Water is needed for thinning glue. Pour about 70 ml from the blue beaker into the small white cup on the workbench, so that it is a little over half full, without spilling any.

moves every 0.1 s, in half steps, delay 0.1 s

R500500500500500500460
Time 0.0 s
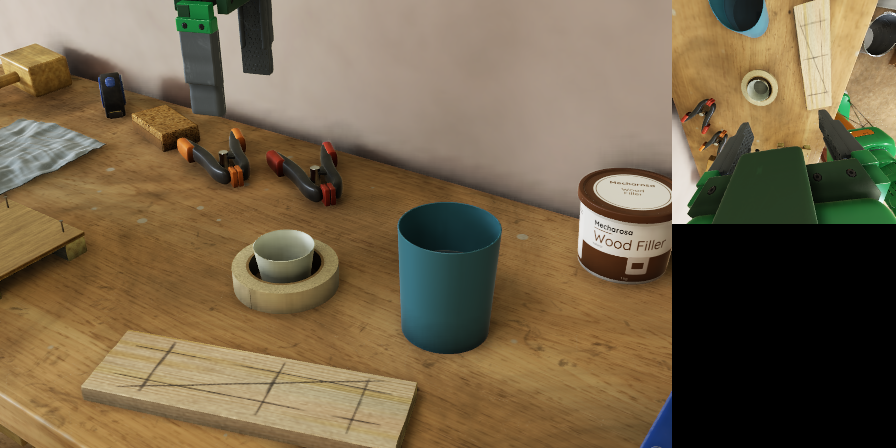C530 R476571427500600500468500405094e412489407

R506500499500496500460
R517504495500492498460
R535512488501484496466
R556522484503474494500
R571528479503468494500
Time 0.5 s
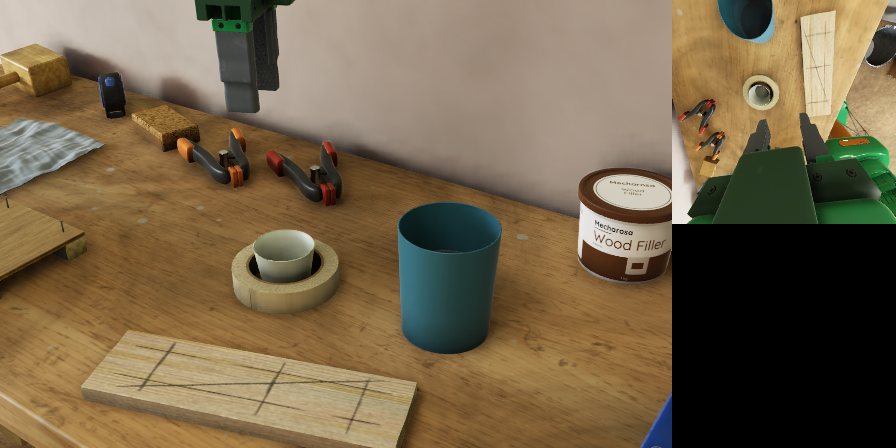C530 R482573426502600501477501403039e416490406

R580532475502466492500
R585536474502464492500
R589534472503464493500
R591538473503464493500
R589540472504464491500
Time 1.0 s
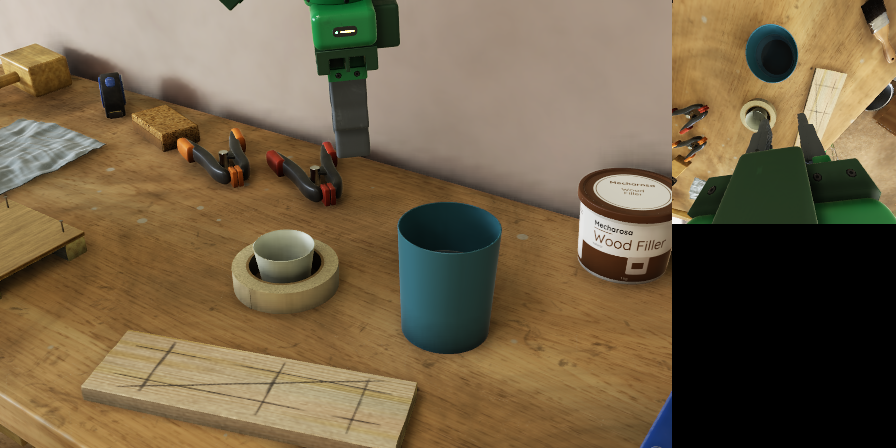C530 R504582419506600505510504401039e433501401

R586542476504464491500
R580546477502464490500
R573544479502464490500
R560544485503466493500
R542536492503472493500
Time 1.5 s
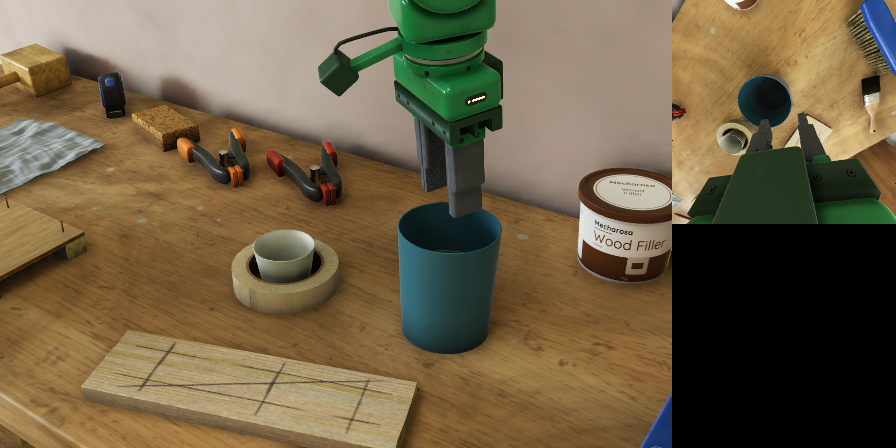C530 R525594413511599510543505410039e451516395

R523526498501482494500
R510514500501490496500
hold
hold
R500500500
hold
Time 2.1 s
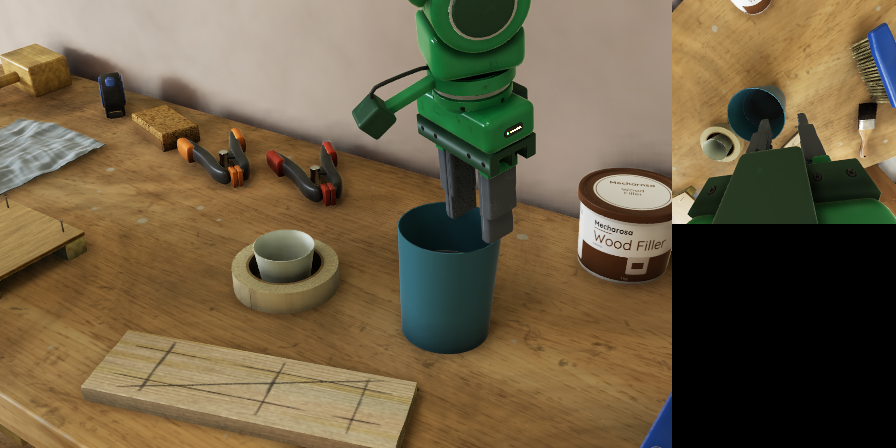C530 R530598413512598513553504416039e455522393

R500502500
R502514502
R501528504
R503544507
R504552509
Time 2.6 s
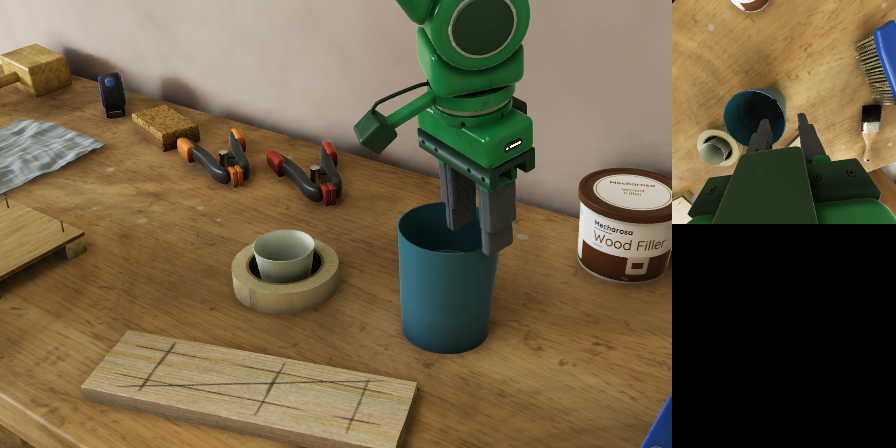C530 R530603413512598513553504416039e456523393

R504552509
R505546507
R503534505
R502520502
R500508500
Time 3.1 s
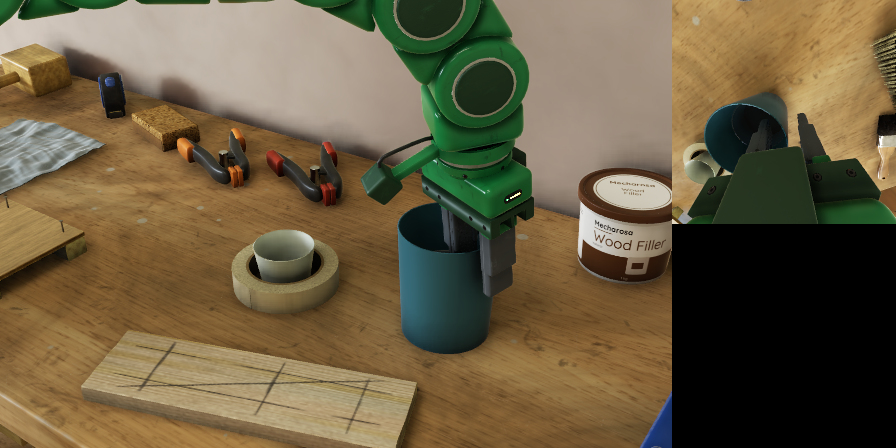C530 R532615415512598513553504416039e459530395

hold
R500500500
hold
R500500500500500500493
hold
hold
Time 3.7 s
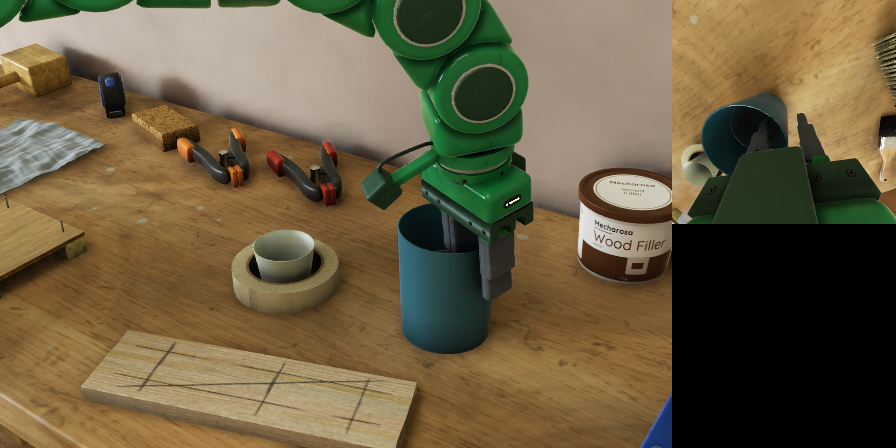C530 R532616415512598513553504416032e459530395

R500500500500500500493
hold
R500498500500500500493
R500498500
R500500500500500500493
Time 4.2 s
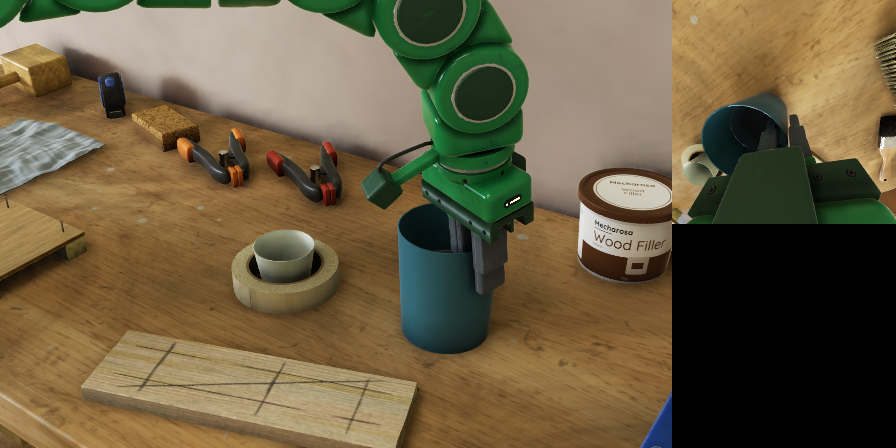C530 R532615415512598513553504416018e459530395

hold
R500500500500500500497
hold
R500500500500500500497
hold
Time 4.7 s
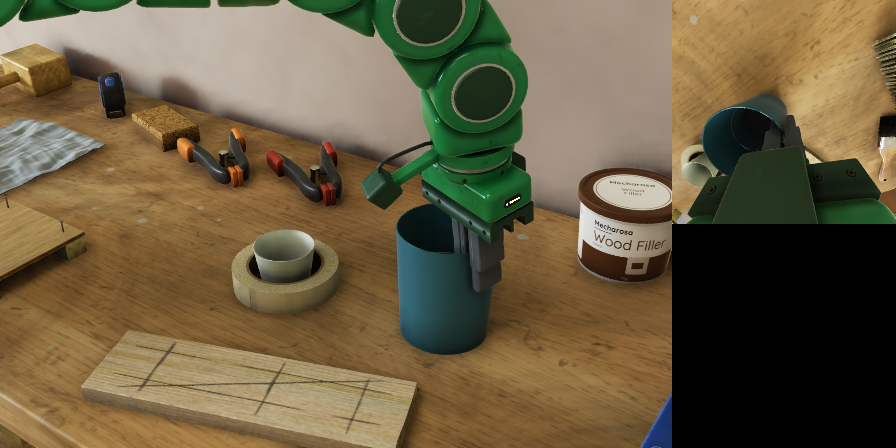C530 R532616415513598513553504416008e459530395

hold
hold
hold
R500498500
R500496500
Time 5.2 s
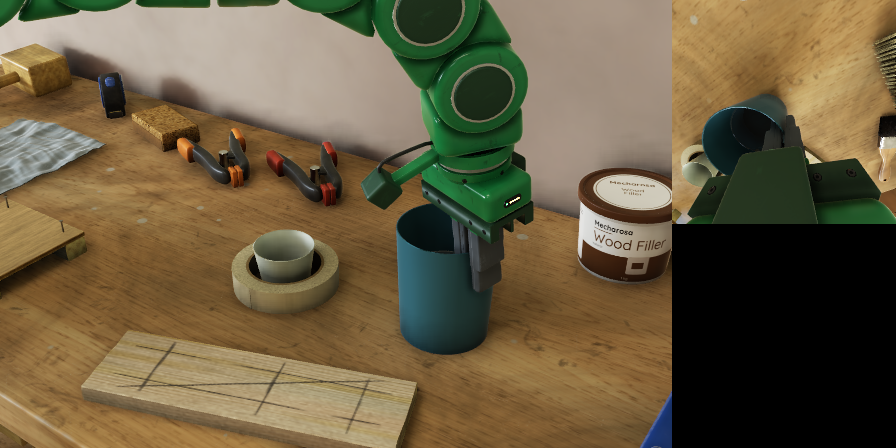C530 R532616415513598513553504416008e459530395

R498490500
R494478501498498498500
R487468504494496497500
R474460509487494491500
R463454513484492489500
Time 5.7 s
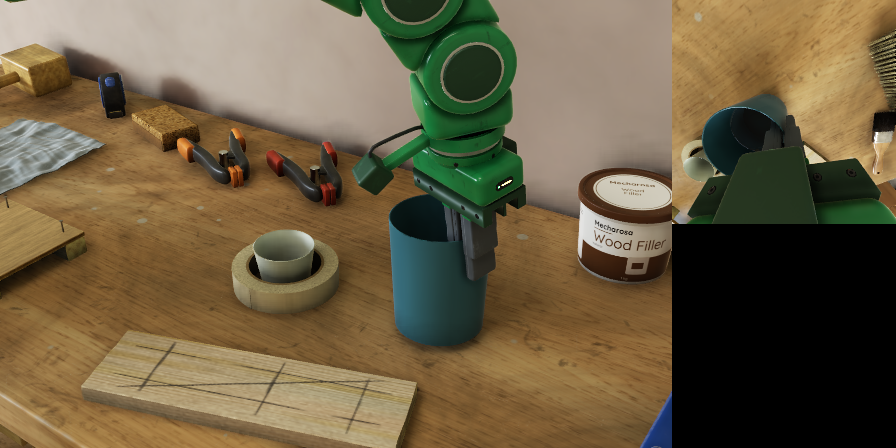C530 R530612416515599509555499417008e457527396

R448458518480488486500
R441466521479484484500
R436476524477484483500
R440482525477484481500
R448490525479486482500
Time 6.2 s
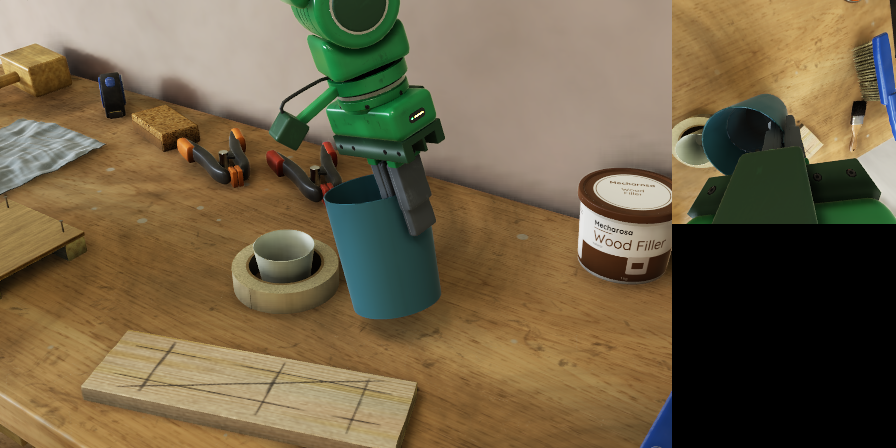C530 R516603421532595492563473427008e436513410

R455490522481488484500
R464496519482490486500
R476492520484492487500
R481498513488494489500
R490498510492496490500
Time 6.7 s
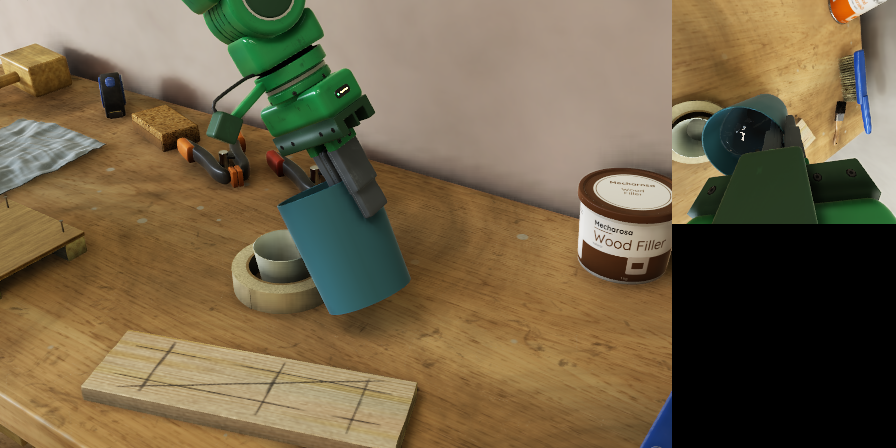C530 R506602426547586479563451441008e417511427

R495498507493500495500
R495500503494500497500
hold
hold
hold
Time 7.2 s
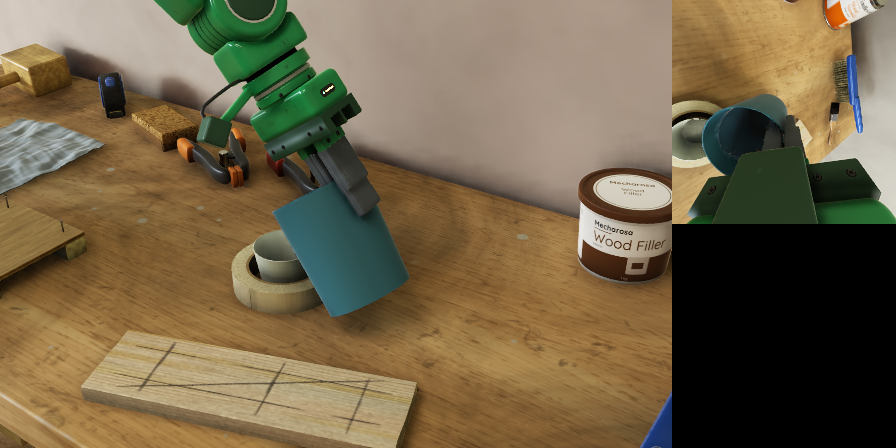C530 R505603428552582476562445444008e412513432

hold
hold
hold
hold
hold
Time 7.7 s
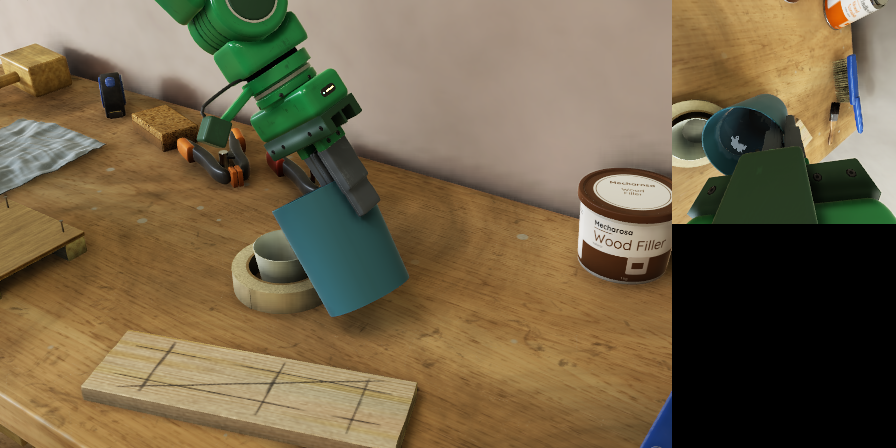C530 R505603428552582476562445444008e412513432

hold
hold
hold
hold
hold
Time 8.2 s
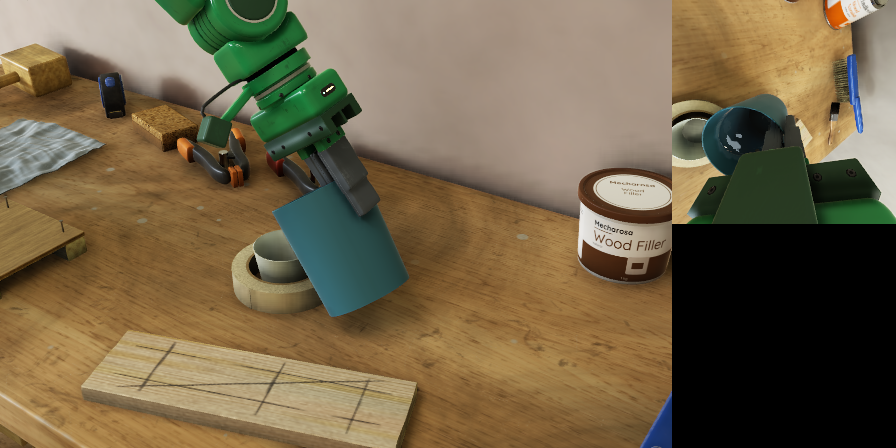C530 R505603428552582476562445444008e412513432

R498498502496500497500
R498500502493500493500
R495500503490500490500
R495500505488500488500
R495500507487500485500
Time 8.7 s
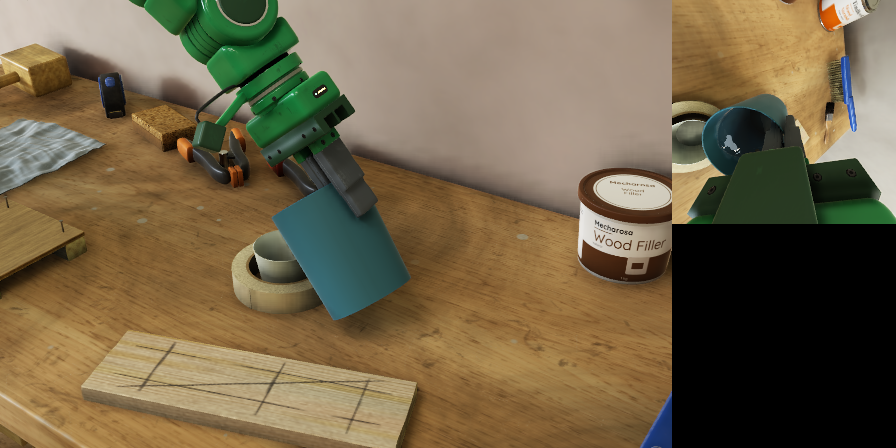C530 R504603428556578472558439447008e409516437

R495500505485500483500
R493500505487500485500
R493502505486500487500
R493500505488500488500
R495500505492500490500
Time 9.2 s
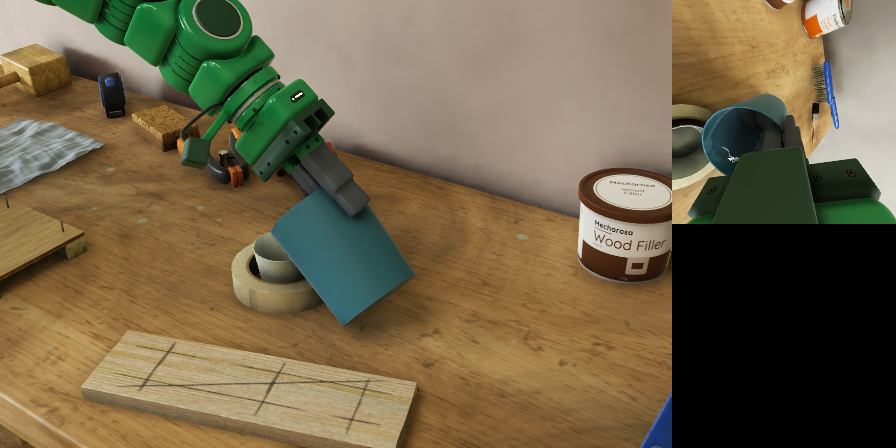C530 R503605430567565463549424456008e399527448

R495498505493502493500
R497498504495500495500e492512511
R498496502496500497500e497500506
R498498502496500497500e499498504
R498496502
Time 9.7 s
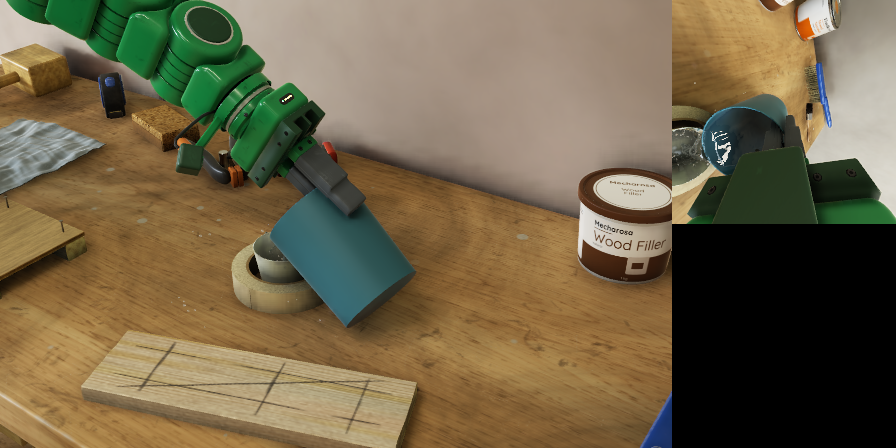C530 R502605431570559459544420460008e395533452

R498496500498500498500
R500494502498500498500
R500496502498500498500
R497494504496500497500e497498504
R495494505e497496506
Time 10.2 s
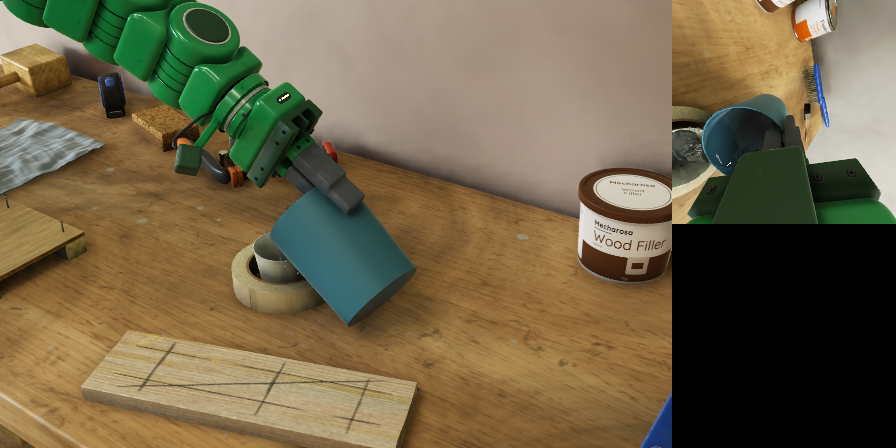C530 R501604431571557458543418461008e395533453

R493494505498500498500e493498505
R493492503499500496500e491502506
R495492505
R495494505498500498500
R493494505496500497500
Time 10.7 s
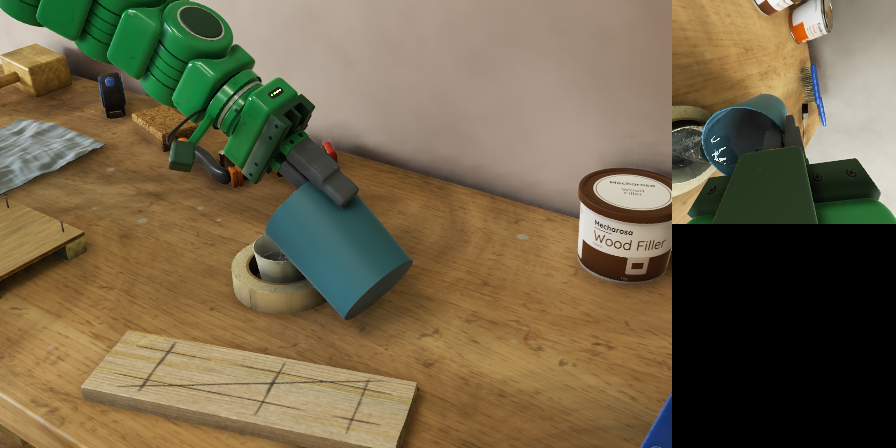C530 R500603432572555458541417462008e393533454

R495494503498500500500
R500500500505500507500
R505504495513500515500
R508502491521500520500
R510496490524500525500
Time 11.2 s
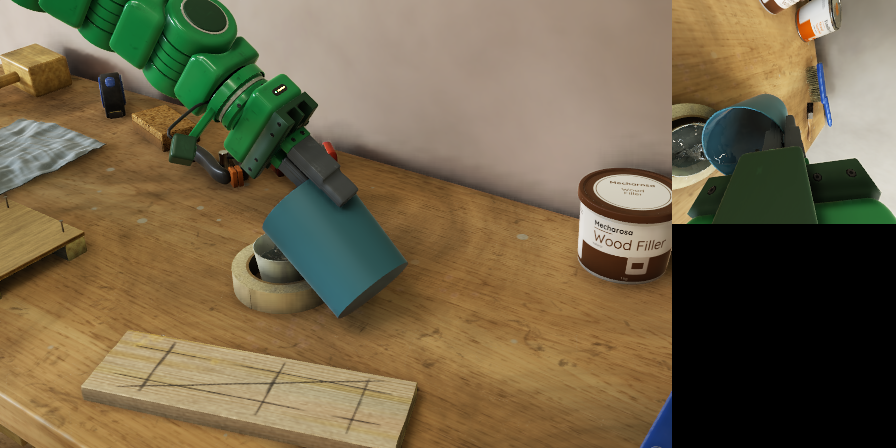C530 R500603432568562461547423457008e395529452

R510490492525500527500
R509486494525500527500
R514488490526502525500
R519492483526504525500
R529500475524508525500
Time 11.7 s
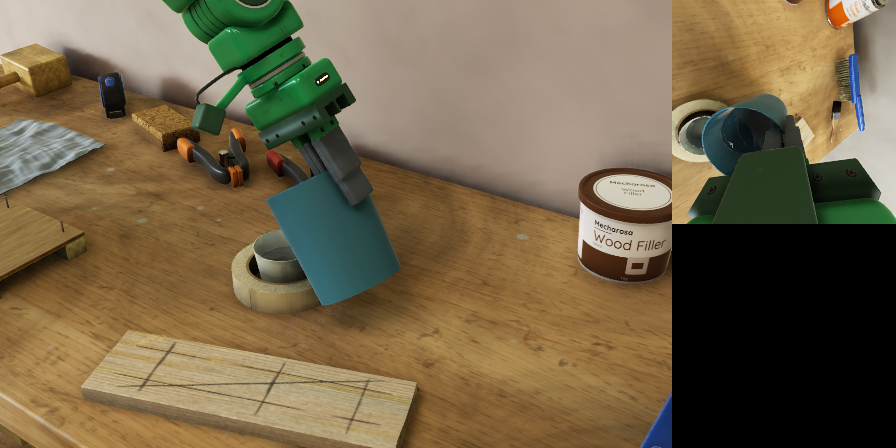C530 R503601429548585478563450441008e413510430

R545506470524512523500
R557508466524516521500
R568506466525518519500
R569512469525518519500
R566516472523516517500
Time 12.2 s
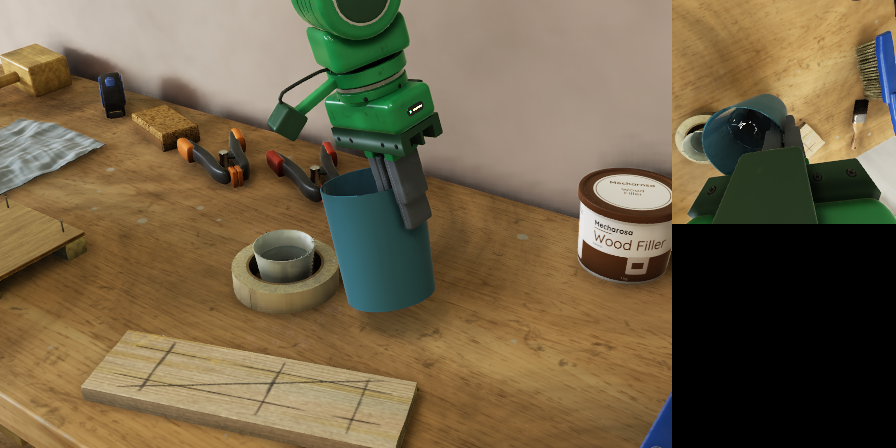C530 R518603421526597495562480424008e437512408

R561526477524514515500
R554536482524512515500
R537538487519508510500
R520540494509504504500
R504528499504502501500
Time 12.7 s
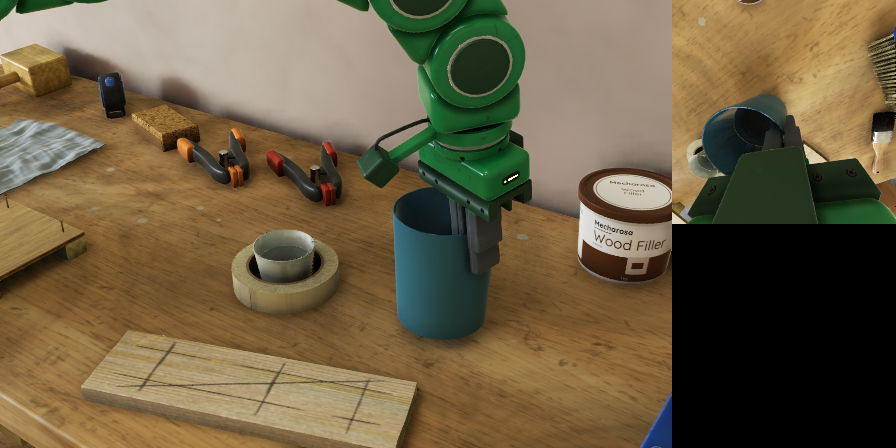C530 R532612415513598512554503416008e457528397

R500518500
R498506500
hold
hold
R500498500502500502500
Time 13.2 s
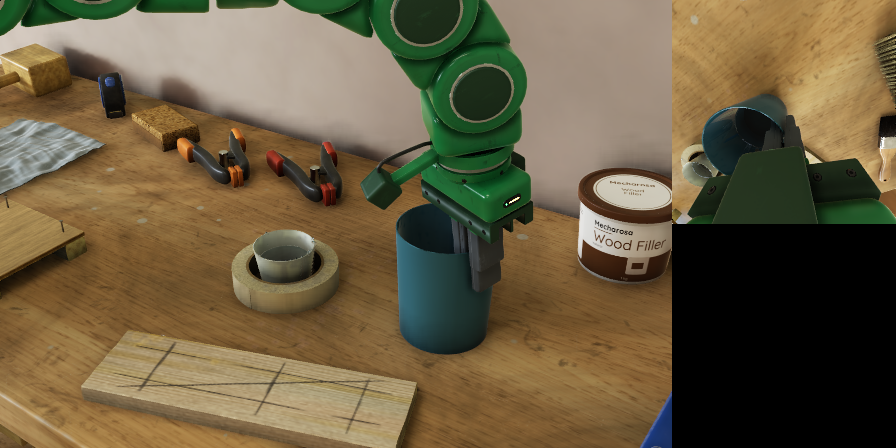C530 R532616415513598513554504416008e459531396

R500498500502500502530
R500500500
hold
hold
hold
